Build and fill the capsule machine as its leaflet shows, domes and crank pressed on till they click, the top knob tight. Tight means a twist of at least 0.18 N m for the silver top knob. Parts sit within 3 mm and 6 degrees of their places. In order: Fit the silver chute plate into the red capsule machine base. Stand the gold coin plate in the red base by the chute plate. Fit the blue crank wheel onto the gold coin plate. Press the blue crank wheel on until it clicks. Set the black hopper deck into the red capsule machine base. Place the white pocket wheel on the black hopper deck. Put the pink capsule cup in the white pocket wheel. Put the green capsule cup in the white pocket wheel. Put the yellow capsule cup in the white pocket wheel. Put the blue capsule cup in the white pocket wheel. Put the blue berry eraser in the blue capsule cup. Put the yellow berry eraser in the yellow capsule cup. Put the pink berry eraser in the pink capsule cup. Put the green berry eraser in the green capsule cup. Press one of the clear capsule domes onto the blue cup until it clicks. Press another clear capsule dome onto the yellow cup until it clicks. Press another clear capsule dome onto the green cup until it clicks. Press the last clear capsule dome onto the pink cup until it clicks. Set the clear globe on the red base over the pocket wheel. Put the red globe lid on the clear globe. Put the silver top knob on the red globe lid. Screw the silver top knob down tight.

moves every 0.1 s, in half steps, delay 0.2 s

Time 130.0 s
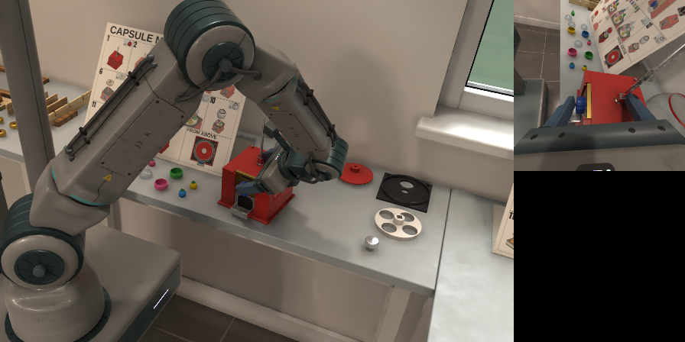C534 R507655482446560559548465580086e488558413

R500500498504498497518
R501498496
R502496496
R504496499502500498500
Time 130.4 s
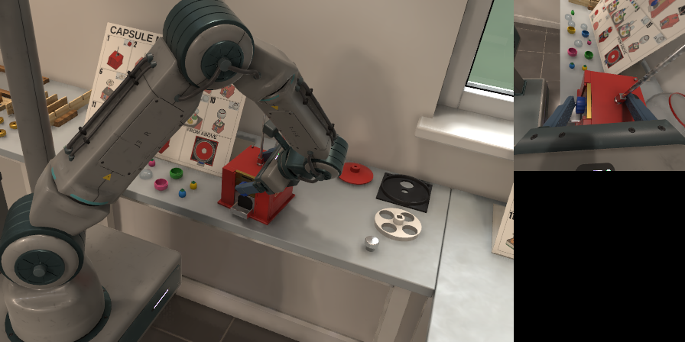C534 R507655482446560559548465581103e487557413

R502498498
hold
hold
hold
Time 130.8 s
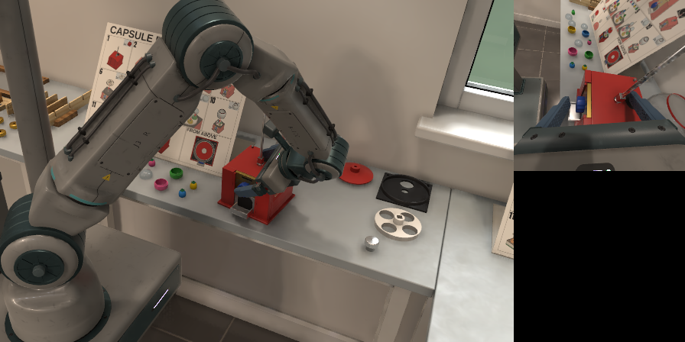C534 R507654482446560559547463580104e487557412

hold
R514484484
R532468468500498498500
R552458454506490485500
R565460452510480469500
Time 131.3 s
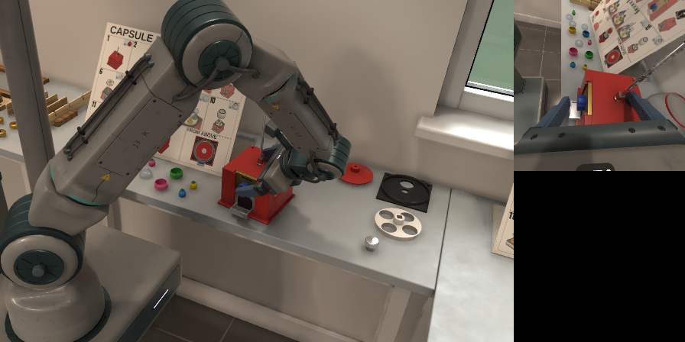C534 R509652480446560559547463580104e487557411

R573468463514466449500
R577480482518456436500
R577492500517446428500
R575498510515442427500
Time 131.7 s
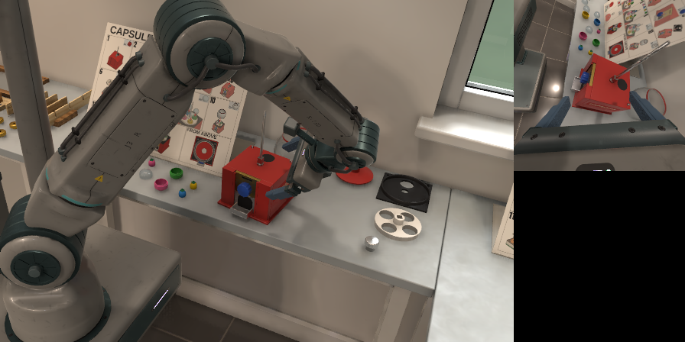C534 R522645471453569555521448583104e485555407

R573502515511438429500
R572502517507436432500
R572504517502432434500
R570504519500430436500
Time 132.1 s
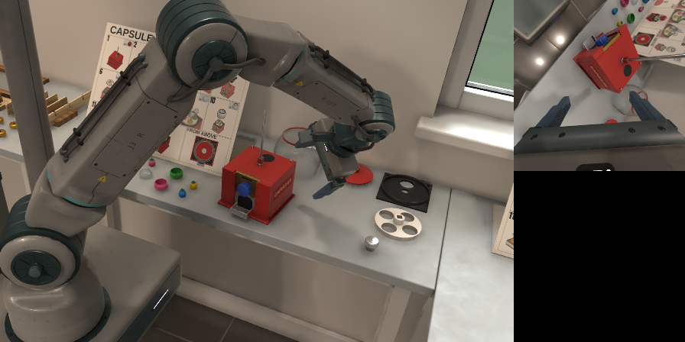C534 R538645473471584546459446573104e486555408

R570504521496428437500
R570504521492428438460
R570504519485428442460e508516533
R568506521481426445460e510518535
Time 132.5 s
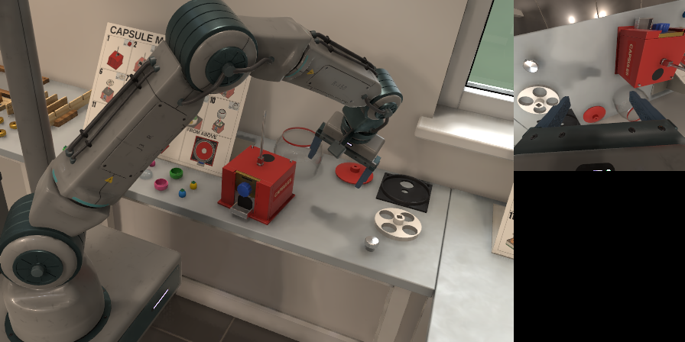C534 R553646476491594534411477539104e489558411

R570506521476424449460e514522536
R570506519474424450465e514524534
R570506519470424454500e514526536
R570506521465424455500
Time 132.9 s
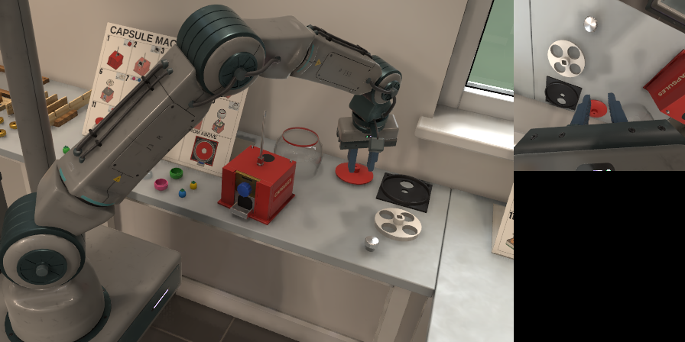C534 R567647480512597521402515488024e491562418

R572508521459426457500
R570510519457426460500
R570514521452428464500
R572522521448430465500
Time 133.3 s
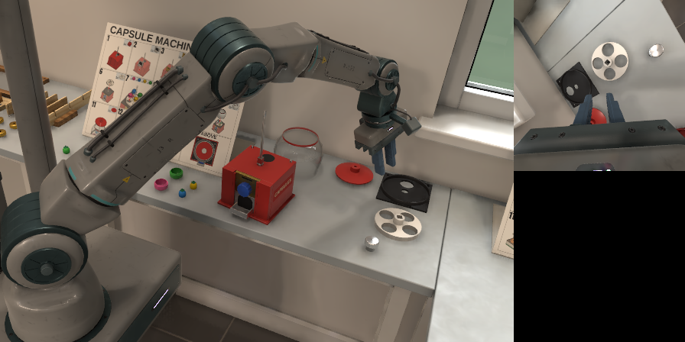C534 R582648484534594508431530434024e495569426

R572540523449438469500
R566554522453448476500
R546562516468466486500
R525560511483482492500
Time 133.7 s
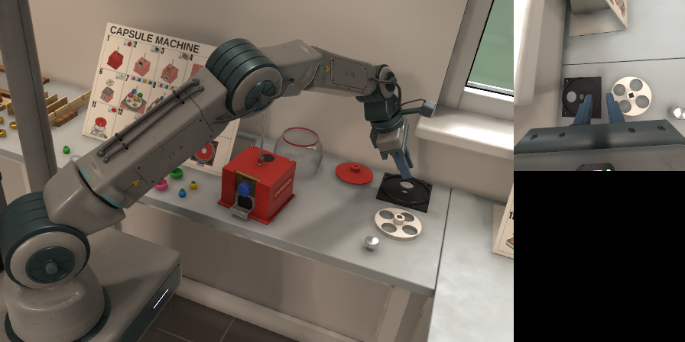C534 R597654488552585496475511404024e499579435

R510538501
hold
hold
hold
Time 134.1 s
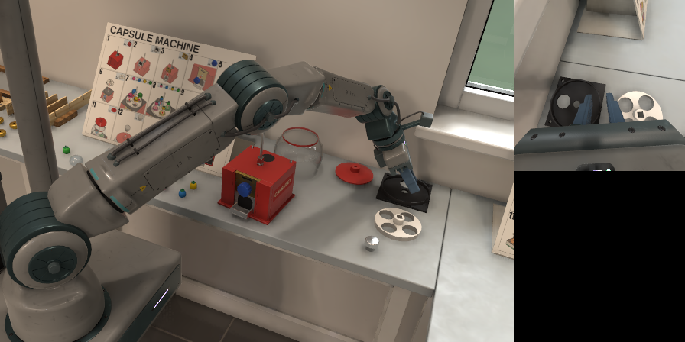C534 R602663490557582493488500401024e503590441

R500530500
R500558500
R500564500
R500544500
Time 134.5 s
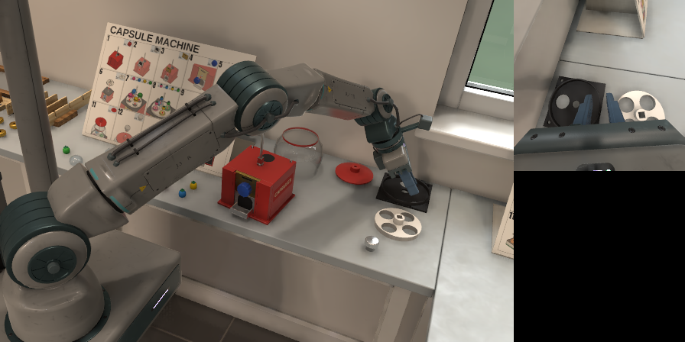C534 R602667490557582493487500401024e503590441

R498522498
hold
hold
hold
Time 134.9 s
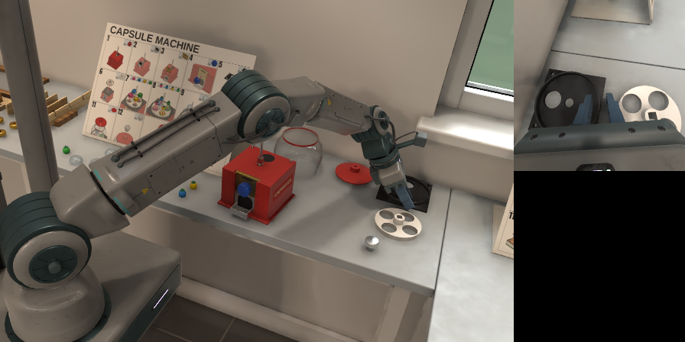C534 R602675490557582493487500401024e504595443

hold
R500498500500500500476
hold
R500500500
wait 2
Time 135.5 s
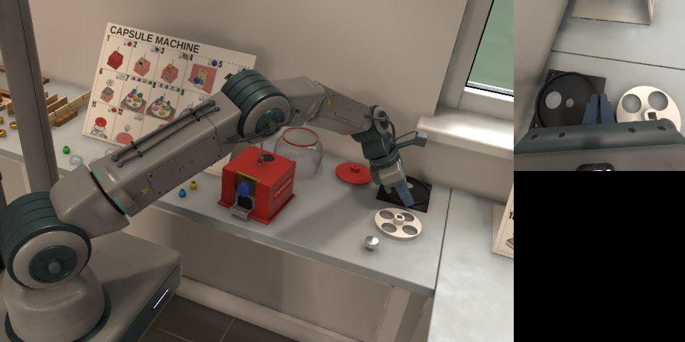C534 R602675490557582493487500401002e504595443

hold
R496478498
R489452495
R465422490500502498500
R437414488500504500500
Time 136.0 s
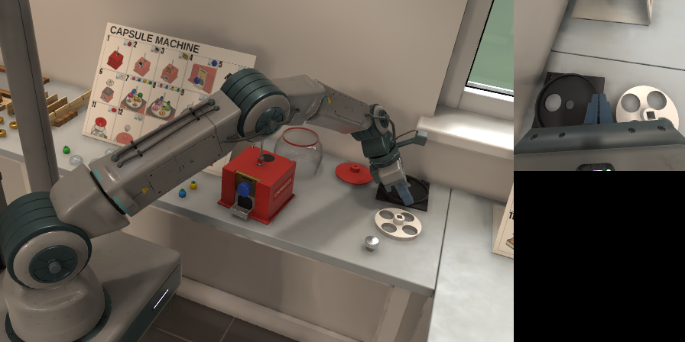C534 R601673490557582493487500401001e504594443

R412414495500504500500
R395422503500504500500
R384428509500504500500
R382428511500506502500
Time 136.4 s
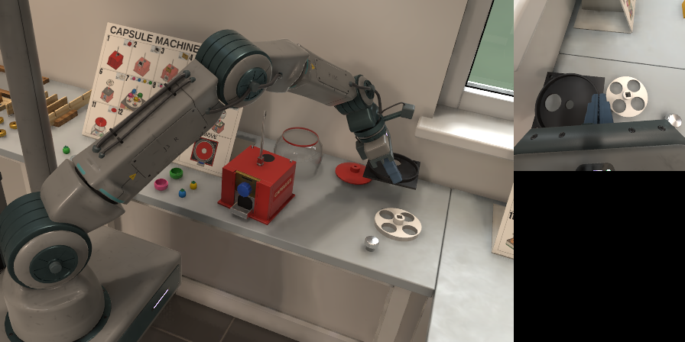C534 R588656489557582492485500401001e495577440

R383428513500508502500
R383428513500510502500
R383428513500510500500
R383426513500512500500
